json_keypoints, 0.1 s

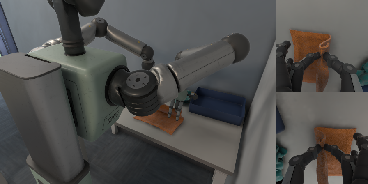R 515 -217 95, 2 0 -100, -100 -1 -2, 1, tips 0 -9 145, 23 77 145, 0 10 147, -23 78 145. L 514 -18 94, 2 0 -100, 100 0 2, 1, tips 0 10 145, 23 -77 145, 0 -8 147, -23 -77 145. Base. Camera -317 -473 726, 72 46 -52, 53 -85 -1
{"right": {"points": [512.3, -217.1, 214.8, 525.7, -216.6, 95.0, 504.4, -216.8, 94.5], "thumb": [0.0, -8.9, 145.4], "index": [23.0, 77.1, 144.8], "middle": [0.0, 10.2, 147.0], "ring": [-23.0, 77.7, 145.3]}, "left": {"points": [511.6, -18.1, 214.3, 524.2, -18.0, 94.5, 502.9, -18.1, 94.1], "thumb": [0.0, 10.5, 144.6], "index": [23.0, -77.4, 144.9], "middle": [0.0, -8.5, 146.7], "ring": [-23.0, -77.4, 144.9]}, "base": [0.0, 0.0, 0.000]}

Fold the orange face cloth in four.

{"right": {"points": [476.8, -214.6, 188.9, 487.4, -214.6, 68.9, 467.4, -214.8, 68.8], "thumb": [0.0, 8.2, 136.9], "index": [23.0, 77.9, 144.4], "middle": [0.0, -16.0, 133.5], "ring": [-23.0, 78.0, 144.9]}, "left": {"points": [479.6, -16.0, 189.6, 489.1, -16.1, 69.6, 469.1, -16.1, 69.6], "thumb": [0.0, -5.1, 136.9], "index": [23.0, -78.1, 145.0], "middle": [0.0, 17.0, 133.1], "ring": [-23.0, -78.1, 145.0]}, "base": [0.1, 0.1, 0.000]}
